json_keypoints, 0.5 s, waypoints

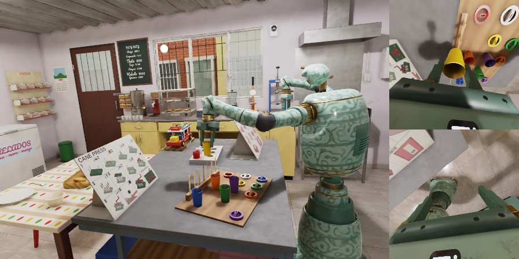R 430 -174 1130, -1 0 -100, 26 -97 0, 110. L 312 710 1072, -5 19 -98, -94 -34 -2, 47. Base. Camera -610 1439 1413, 79 -57 -21, -59 -80 -7
{"right": {"points": [431.3, -173.8, 1249.8, 413.5, -111.1, 1129.9, 447.3, -236.6, 1129.7]}, "left": {"points": [318.8, 686.8, 1189.8, 280.7, 698.6, 1071.8, 343.6, 721.6, 1072.8]}, "base": [0.0, 0.0, 0.000]}

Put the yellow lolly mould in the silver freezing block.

{"right": {"points": [431.6, -174.1, 1249.6, 413.7, -111.3, 1129.8, 447.5, -236.8, 1129.5]}, "left": {"points": [466.3, 558.6, 1169.3, 429.3, 569.8, 1051.4, 488.5, 591.5, 1051.7]}}
